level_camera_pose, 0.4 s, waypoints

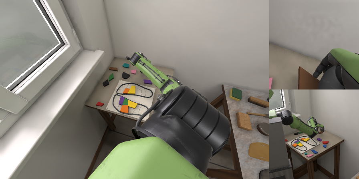R 79 626 626, 6 100 5, 65 -8 76, 30, tips 15 15 125, 15 77 126, 6 43 71, -10 40 63. Base. Head -49 56. Camera 691, 0 82 57, 100 0 0
R520656407506600505565492576030t500500500i500500500m500500500r500500500 B500500500 E500500

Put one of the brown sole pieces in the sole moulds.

R513656381505600506551492585015t500503500i501497500r500500501
